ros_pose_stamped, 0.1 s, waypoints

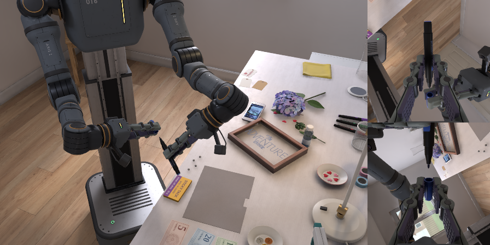R 522 29 335, -25 92 -31, -31 -38 -87, 13. L 608 59 307, -17 -68 -71, 34 -72 60, 13. Camera 1327 -173 990, -74 28 -61, 35 94 -1
right_pose: {position: {x: 0.5215, y: 0.0292, z: 0.3346}, orientation: {x: -0.807, y: 0.059, z: 0.194, w: 0.554}}
right_gripper: {position: 0.0131}
left_pose: {position: {x: 0.6079, y: 0.0591, z: 0.3067}, orientation: {x: 0.916, y: 0.133, z: -0.144, w: 0.350}}
left_gripper: {position: 0.0125}

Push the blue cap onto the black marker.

right_pose: {position: {x: 0.5308, y: 0.0306, z: 0.3306}, orientation: {x: -0.807, y: 0.055, z: 0.198, w: 0.554}}
right_gripper: {position: 0.0001}
left_pose: {position: {x: 0.6084, y: 0.0589, z: 0.3066}, orientation: {x: 0.915, y: 0.129, z: -0.150, w: 0.352}}
left_gripper: {position: 0.0003}
